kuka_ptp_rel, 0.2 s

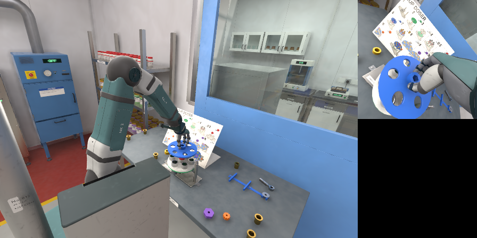R joints 72 12 126 5 0, 222 -460 197, 0 0 -100, 30 -95 0, 30, tips 16 24 124, 22 69 125, 4 69 125. Torso joints 718. Base. Camera -417 87 729, 72 -57 -40, -61 -79 5

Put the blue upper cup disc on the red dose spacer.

PTP_REL {A1 -0.03, A2 1.62, A3 0.61, A4 -2.25, A5 0.02}
GRIP(15.6)
